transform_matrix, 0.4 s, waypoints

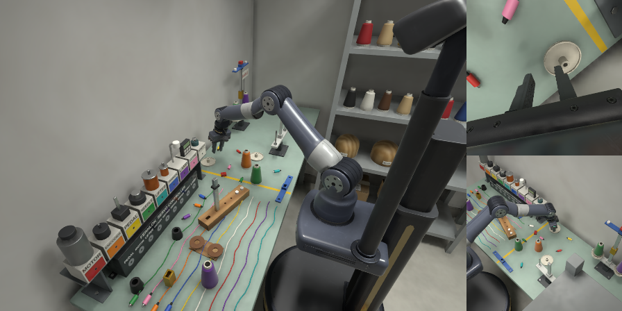R 672 -221 82, 21 0 -98, 49 86 11, 34. Base. Camera 125 785 830, 34 -75 -57, -92 -40 -2
matrix: -0.843 0.494 0.215 0.672 0.506 0.863 0.000 -0.221 -0.185 0.109 -0.977 0.082; gripper: 0.034
base: 0.000 0.000 0.000

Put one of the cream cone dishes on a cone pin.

matrix: -0.966 0.043 0.255 0.714 0.044 0.999 -0.001 -0.197 -0.254 0.010 -0.967 0.057
